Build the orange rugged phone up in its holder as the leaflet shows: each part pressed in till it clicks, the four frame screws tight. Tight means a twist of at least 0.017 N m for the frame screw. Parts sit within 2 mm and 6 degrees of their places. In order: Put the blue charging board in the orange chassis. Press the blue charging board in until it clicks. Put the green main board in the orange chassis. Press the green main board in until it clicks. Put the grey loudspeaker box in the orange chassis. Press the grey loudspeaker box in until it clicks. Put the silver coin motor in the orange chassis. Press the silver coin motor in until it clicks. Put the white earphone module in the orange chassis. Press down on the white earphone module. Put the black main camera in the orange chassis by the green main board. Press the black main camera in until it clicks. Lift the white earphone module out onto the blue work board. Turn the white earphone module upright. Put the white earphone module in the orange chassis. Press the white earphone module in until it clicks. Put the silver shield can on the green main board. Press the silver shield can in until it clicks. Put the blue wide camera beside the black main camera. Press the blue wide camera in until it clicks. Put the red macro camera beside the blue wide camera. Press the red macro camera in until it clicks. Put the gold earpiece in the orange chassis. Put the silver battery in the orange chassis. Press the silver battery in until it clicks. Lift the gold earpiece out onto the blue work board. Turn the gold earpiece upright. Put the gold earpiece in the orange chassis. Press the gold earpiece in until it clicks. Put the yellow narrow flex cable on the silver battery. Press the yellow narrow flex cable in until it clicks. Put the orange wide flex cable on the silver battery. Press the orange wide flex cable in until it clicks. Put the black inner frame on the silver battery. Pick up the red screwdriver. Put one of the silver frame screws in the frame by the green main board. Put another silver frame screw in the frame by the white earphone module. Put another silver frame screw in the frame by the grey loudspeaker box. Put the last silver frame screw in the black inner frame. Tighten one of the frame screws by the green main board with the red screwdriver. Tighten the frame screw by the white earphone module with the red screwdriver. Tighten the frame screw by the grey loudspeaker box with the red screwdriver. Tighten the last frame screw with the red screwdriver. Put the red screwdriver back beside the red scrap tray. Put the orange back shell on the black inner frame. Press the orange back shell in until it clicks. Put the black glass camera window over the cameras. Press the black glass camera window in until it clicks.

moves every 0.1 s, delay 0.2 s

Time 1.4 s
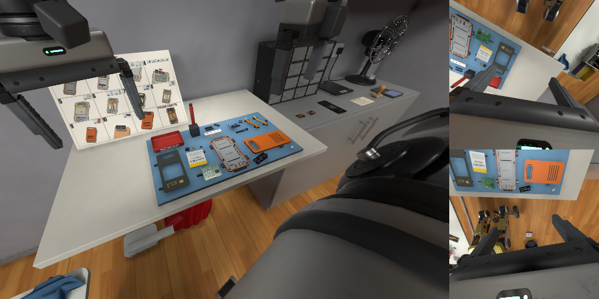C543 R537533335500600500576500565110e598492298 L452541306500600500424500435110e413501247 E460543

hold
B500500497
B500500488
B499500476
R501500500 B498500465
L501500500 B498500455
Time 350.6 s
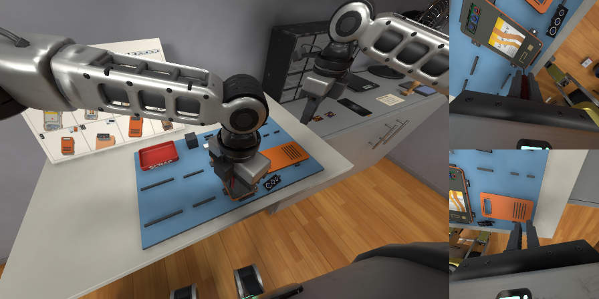C547 R557570341500600500570500571011e611534297 L508585299500600501569501427012e437517291 E485547

L499499499
L499496499499496500500
L500496499499477500500
L500498500500455500500e503493499
L500500501500445501500
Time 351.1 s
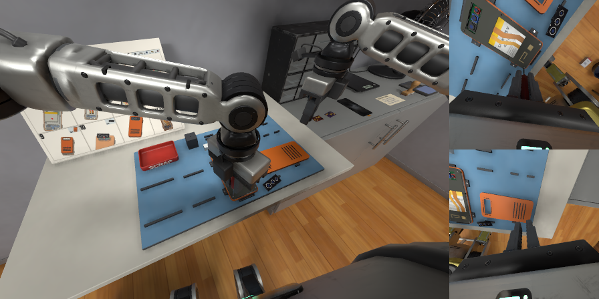C547 R557570341500600500570500571011e611534297 L507585298501600500570500429012e436517291 E485547

L500500500500444500500e503490498
L500500500500444500500
L500499500500444500500
L500500500500444500500e503490498
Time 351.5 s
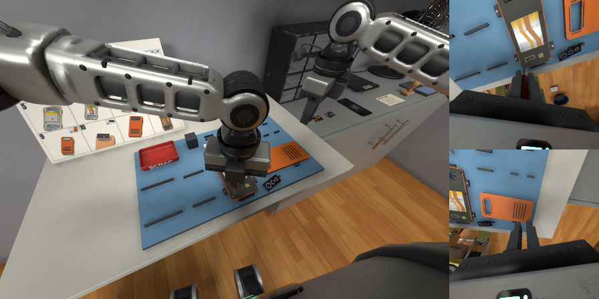C547 R557570341500600500570500571011e611534297 L507584298500600500600500496012e437513291 E485547

L500500500500444500500
L500500500500443500500e504489497
L500500500500443500500
L500499500500444500500e504489497
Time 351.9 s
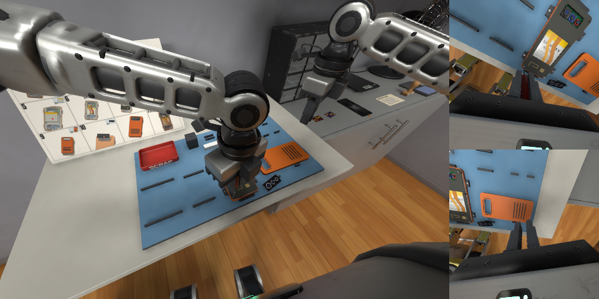C547 R557570341500600500570500571011e611534297 L507584298500600500569500573012e438510290 E485547

L500500500500444500500
L500500500500443500500e505488496
L500500500500443500500
L500500500500444499500e506486494
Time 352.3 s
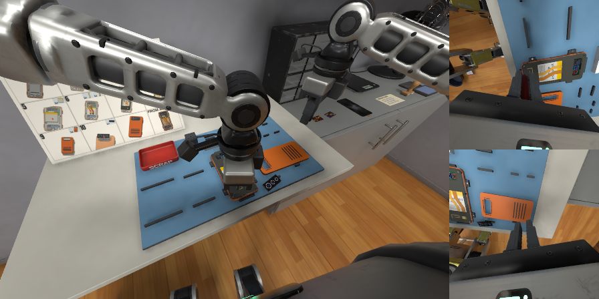C547 R557570341500600500570500571011e611534297 L507585298500600500490500599012e440505289 E485547

L500500500500444499500
L500499500500444500500e508485494
L500500500499444500500
L500500500500443500500e510484492
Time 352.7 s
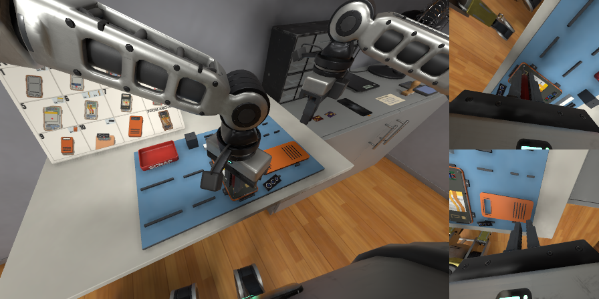C547 R557570341500600500570500571011e611534297 L507584298500600500418500557012e443499286 E485547

L500500500500443500500
L500499500500444500500e512484490
L500500500500448500500
L500503500500468500500
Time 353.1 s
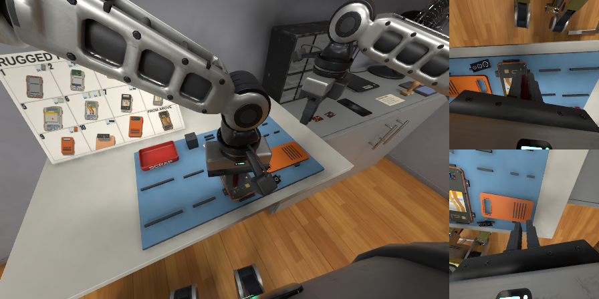C547 R557570341500600500570500571011e611534297 L507584298500600500403500475012e447492283 E485547

L501506500500493499500
L500505500500522500500
L500503500500545500500e491512508
L500502501500555500500
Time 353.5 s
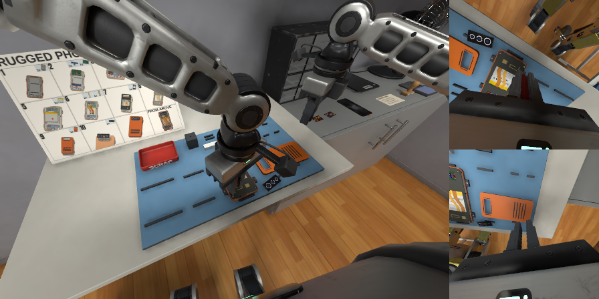C547 R557570341500600500570500571011e611534297 L507585298500600500425500434012e451489281 E485547

L500502501500557500500e489516509
L500502501500557499500
L500502501500557499500e490515507
L501502501501557499500
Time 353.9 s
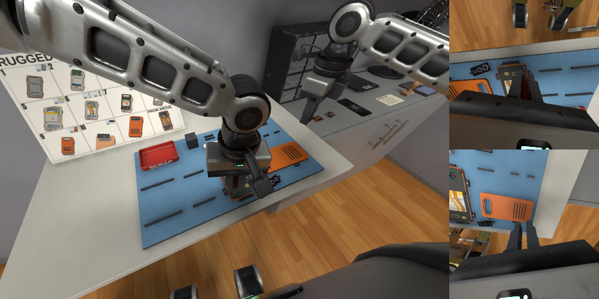C547 R557570341500600500570500571011e611534297 L507586298499600499400499502012e446495285 E485547

L501502501501558499500
L501502501500558499500e493515506
L501502501500557499500
L501502500500557499500e495513504
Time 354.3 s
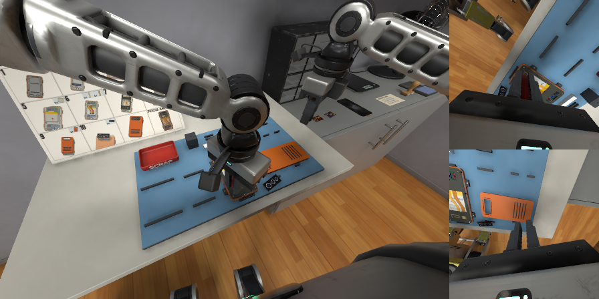C547 R557570341500600500570500571011e611534297 L507585298499600500436500577012e442502288 E485547

L501502500500558499500
L502502500500558499500e496512504
L502502500500557499500
L501502499500557499500
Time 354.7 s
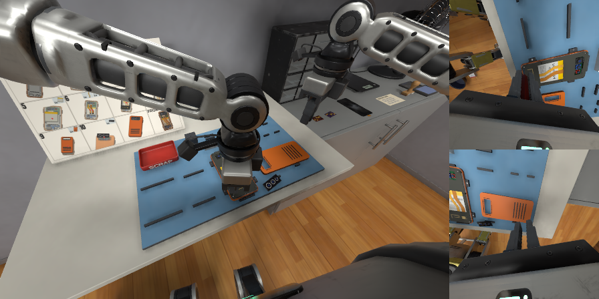C547 R557570341500600500570500571011e611534297 L507585298499600500516500599012e440506289 E485547

L501502499500558499500e496510502
L501502499499558500500
L501502499499557500500
L501502499499557500500e497510502
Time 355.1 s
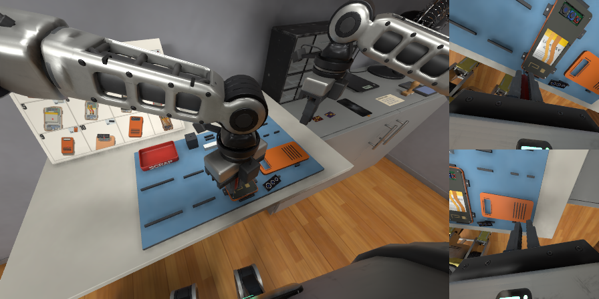C547 R557570341500600500570500571011e611534297 L507586299500600501585500552012e438511290 E485547

L500502499500558500500
L500502499500558500500e497507501
L500502499499553500500
L500502499499533500500
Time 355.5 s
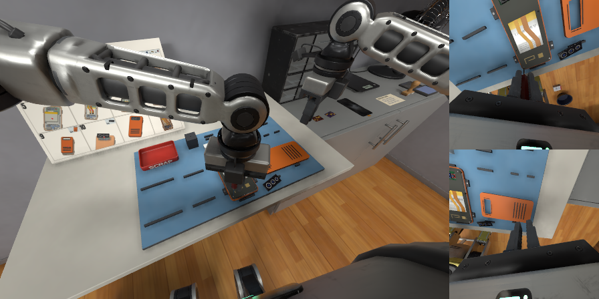C547 R557570341500600500570500571011e611534297 L507585299500600501595501470012e437515291 E485547

L499502499499513500500
hold
hold
L499499499
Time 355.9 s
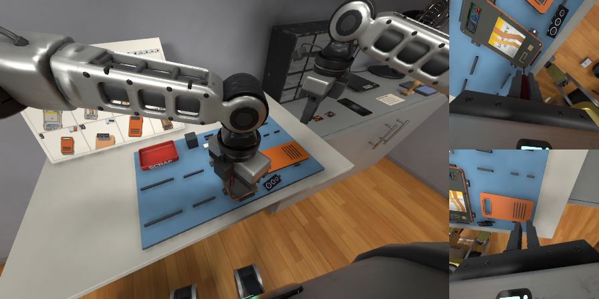C547 R557570341500600500570500571011e611534297 L508585299500600500569500427012e437517291 E485547

L499496499500496500500
L500496499500476500500
L500498500500455500500e503492499
L500500500500446500500
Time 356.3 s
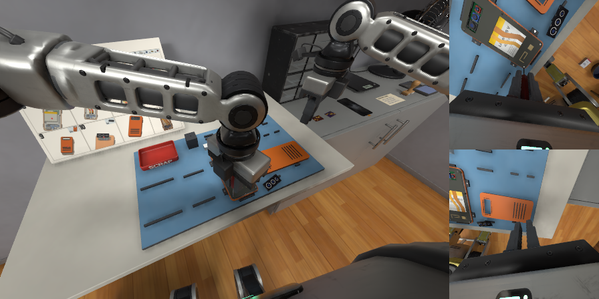C547 R557570341500600500570500571011e611534297 L507584298501600500574500432012e436516291 E485547

L500500500500444500500e503490498
L500500500499444500500
L500499500500444500500e503490498
L500500500500443500500
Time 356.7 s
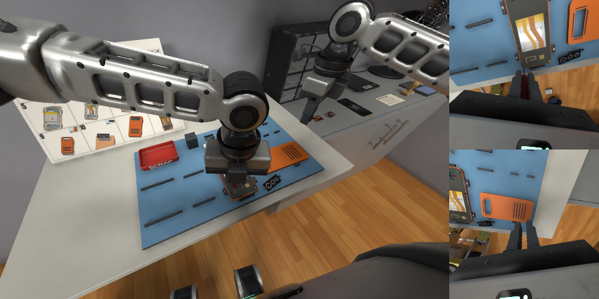C547 R557570341500600500570500571011e611534297 L507584298500600500600500507012e437513291 E485547

L500500500500443500500e504488497
L500500500500444500500
L500499500500444500500
L500500500499444500500e504489497
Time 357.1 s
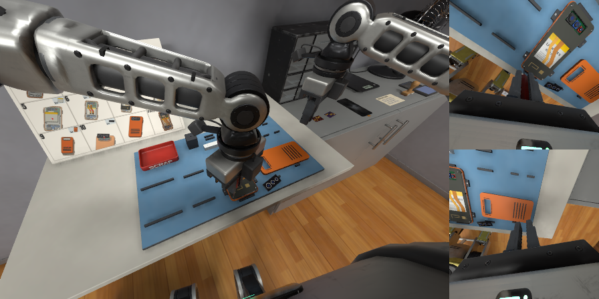C547 R557570341500600500570500571011e611534297 L507584298500600500560500580012e439509290 E485547

L500500500499443500500
L500500500500443500500
L500500500500444500500e506485494
L500500500500444500500
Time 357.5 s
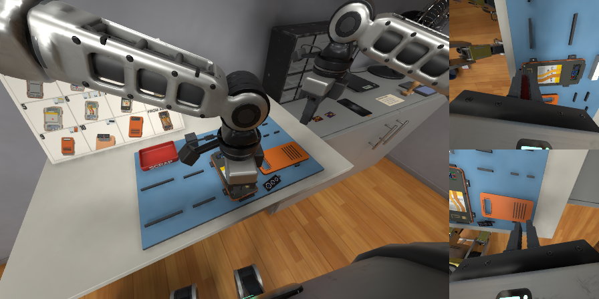C547 R557570341500600500570500571011e611534297 L507585298500600500479500598012e441504288 E485547

L500500500500444500500
L500500500500444500500e508485493
L500500500500444500500
L500499500500443500500
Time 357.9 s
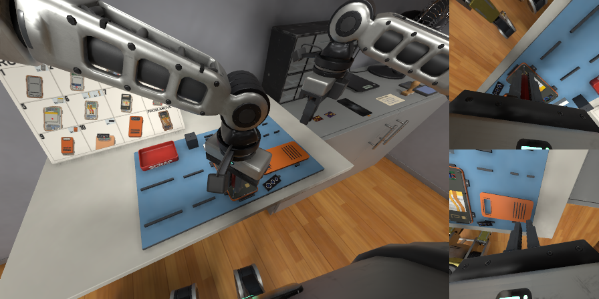C547 R557570341500600500570500571011e611534297 L507585298500600500413500548012e443498286 E485547

L500499500500443500500e511484491
L500500500500444500500
L500501500500448500500
L500505500500467500500
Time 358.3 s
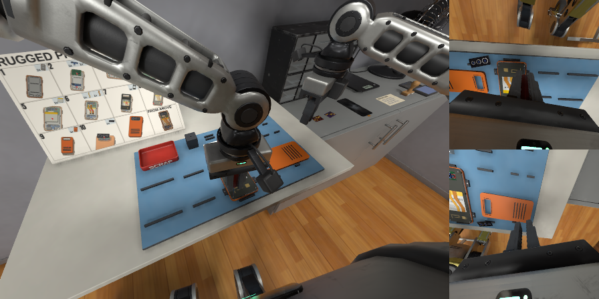C547 R557570341500600500570500571011e611534297 L507584298500600500406500465012e448492282 E485547

L500508500500492500500
L500506500500521500500e491514509
L500505501500544500500e486520512
L499505501500553500500e487519511
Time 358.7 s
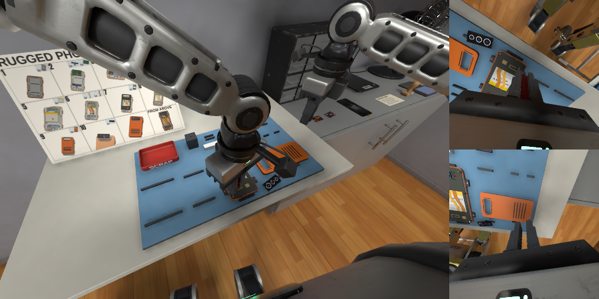C547 R557570341500600500570500571011e611534297 L508586298500600500423500436012e451489281 E485547

L500505501500555499500e489517510
L500505501500556499500e490517509
L500505501500556500500e492517508
L500505501501555500500e492517507
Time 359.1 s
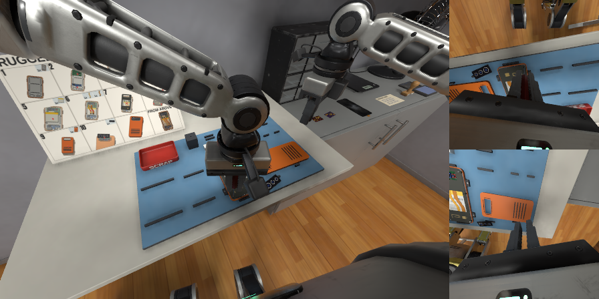C547 R557570341500600500570500571011e611534297 L507586298500600499400500509012e446496285 E485547

L501505501500555499500e493516506
L501505501500556499500e494516506
L501505501500556499500e494514505
L501505501500555499500e495514505
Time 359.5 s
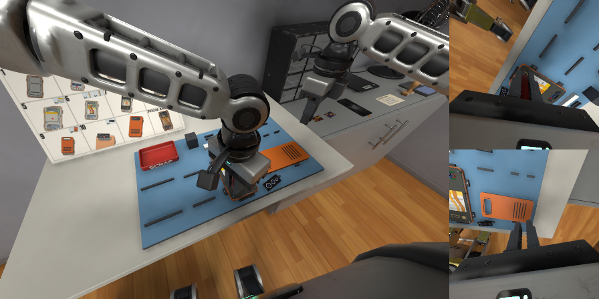C547 R557570341500600500570500571011e611534297 L507586298499600500438500579012e443502288 E485547

L501505500500555499500e495516505
L501505500500556499500e496514504
L501505500500556499500e496512503
L501505500499556499500e496512503
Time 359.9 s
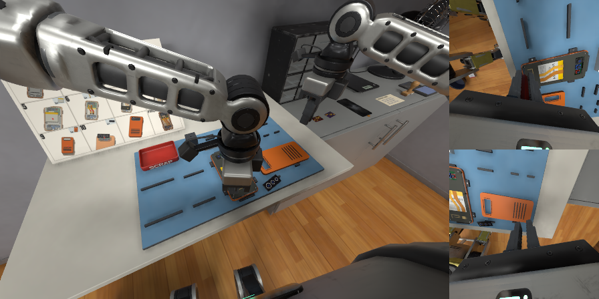C547 R557570341500600500570500571011e611534297 L507586298499600500515500599012e440507289 E485547

L501505500499556499500
L501505499500556500500
L501505499500556500500e499512503
L501505499499556500500e497509502
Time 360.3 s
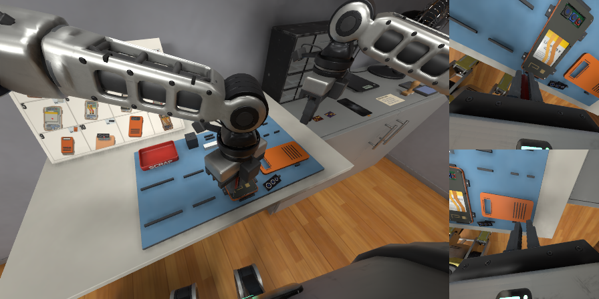C547 R557570341500600500570500571011e611534297 L507585299500600500583500556012e438511290 E485547

L500505499499556499500e497510502
L500505499499556499500e497511502
L500505499499556500500e498511502
L500505499500556500500e500511502
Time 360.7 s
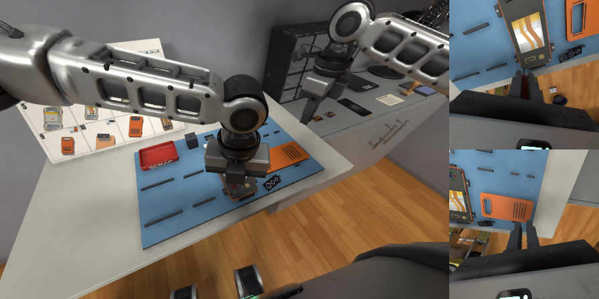C547 R557570341500600500570500571011e611534297 L507586299500600501597500478012e438514291 E485547

L500505499500553500500e498508501
L499505499499534500500
L499505500499513500500
hold
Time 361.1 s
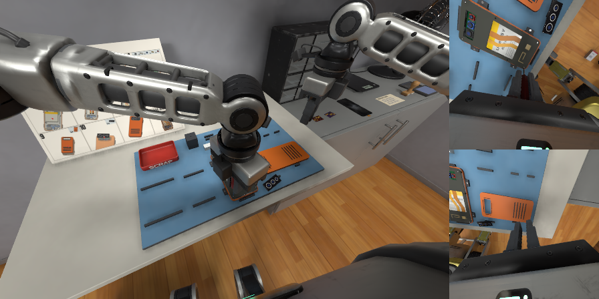C547 R557570341500600500570500571011e611533297 L508585299500600501556500417012e437517292 E485547

hold
L499500499
L499496499500498501500
L499496500500480500500
L500498500500460500500
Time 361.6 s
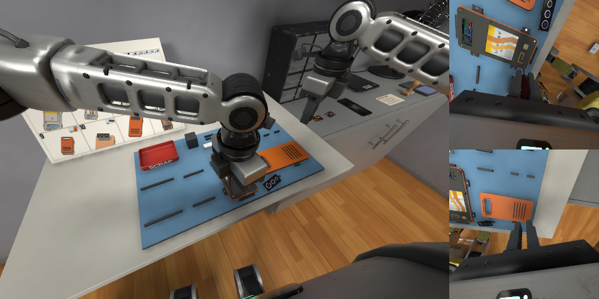C547 R557570341500600500570500571011e611534297 L508585298501600500552500414012e436517291 E485547

L500499500500450500500e502492499
L500499500500448500500
L500500500500448500500
L500501500500449500500e502491498
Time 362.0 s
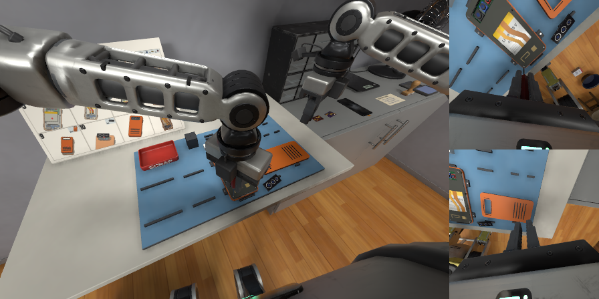C547 R557570341500600500570500571011e611534297 L507584298500600500587500450012e437515291 E485547

L500500500500449500500
L500500500500452500500
L500504500500470500500
L500508500500493500500
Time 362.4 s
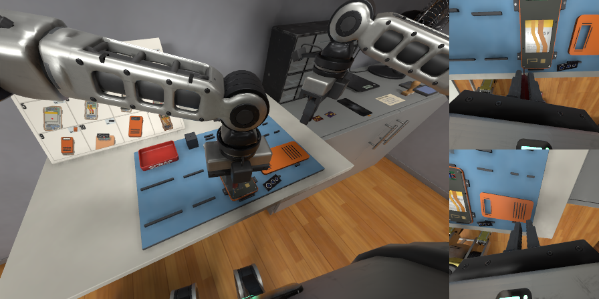C547 R557570341500600500570500571011e611534297 L507584298500600501597500526012e438512290 E485547

L500506500500519500500e501504501
L501505500499540500500e500507502
L501504499499551500500e498509502
L500504499500553500500e498510502
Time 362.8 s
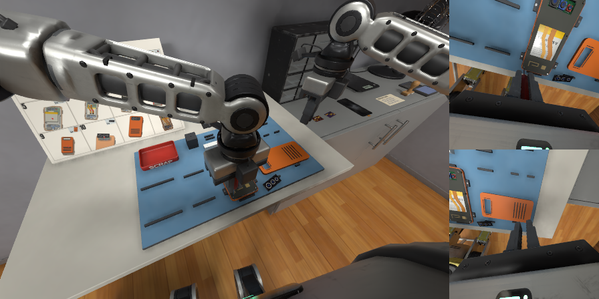C547 R557570341500600500570500571011e611534297 L507585299500600501592500540012e438512291 E485547

L500504499500553500500e498510502
L500504499499549500500e497507501
L500505500499531500500
L499505500499512500500
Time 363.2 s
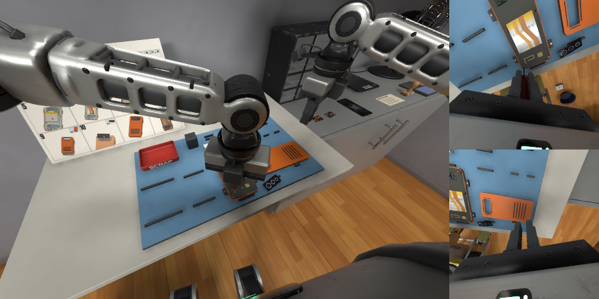C547 R557570341500600500570500571011e611534297 L508586299500600501594501467012e438515291 E485547

hold
hold
L500497499
L500490500500498500500
